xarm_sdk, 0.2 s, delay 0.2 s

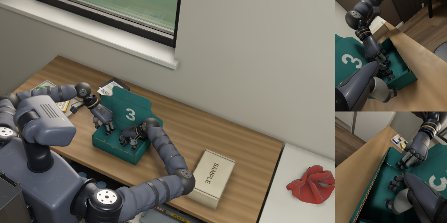R 530 11 796, 1 0 -100, 6 100 0, 27, tips 15 28 123, 23 70 124, 6 71 124, -10 41 64, -21 39 58. L 516 149 826, 0 0 -100, -12 99 0, 25, tips 15 -28 123, 23 -68 124, 6 -68 124, -10 -42 59, -22 -41 54. Base. Camera -410 -649 2160, 64 33 -70, 52 -85 8
right.set_servo_cartesian([530.2, 10.6, 796.5, -179.9, 0.5, 176.6])
right.set_gripper_position(242)
right.move_thumb(15.1, 28.1, 123.1)
right.move_index(23.4, 70.3, 124.3)
right.move_middle(5.9, 70.7, 124.5)
right.move_ring(-9.6, 40.6, 64.3)
right.move_little(-21.3, 39.3, 58.3)
left.set_servo_cartesian([515.8, 148.7, 825.8, 179.8, 0.1, -172.9])
left.set_gripper_position(223)
left.move_thumb(15.4, -27.5, 123.4)
left.move_index(23.4, -67.5, 124.2)
left.move_middle(6.4, -68.0, 124.0)
left.move_ring(-10.4, -42.1, 59.0)
left.move_little(-21.8, -41.0, 53.8)
base.move(0.0, 0.0, 0.0)

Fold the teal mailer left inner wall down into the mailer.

right.set_servo_cartesian([530.2, 6.0, 780.3, -179.1, 0.1, 176.6])
right.set_gripper_position(310)
right.move_thumb(14.8, 22.8, 123.9)
right.move_index(23.4, 72.0, 125.0)
right.move_middle(5.9, 72.1, 125.1)
right.move_ring(-9.8, 40.0, 63.6)
right.move_little(-21.1, 39.5, 58.3)
left.set_servo_cartesian([518.0, 147.2, 824.1, 179.9, -0.1, -172.9])
left.set_gripper_position(42)
left.move_thumb(17.3, -45.4, 118.4)
left.move_index(22.5, -61.4, 123.1)
left.move_middle(5.5, -60.2, 121.9)
left.move_ring(-10.4, -42.6, 56.7)
left.move_little(-21.6, -41.3, 52.4)
